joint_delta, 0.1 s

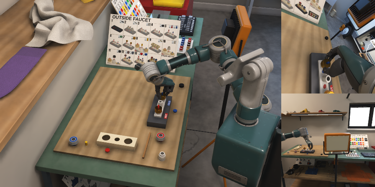R joints 108 45 -118 96 -99 106 -33, 527 -295 89, 0 -1 -100, -20 -98 1, 28, tips 14 24 125, 24 67 126, 6 66 125, -9 40 57, -21 40 52. Torso joints 678. Base. Camera -121 940 1152, 42 -67 -60, -85 -53 0

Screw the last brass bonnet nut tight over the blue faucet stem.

R495446475365665541700485t503519495i498491498m500493497r499501499l500500500 B500500500
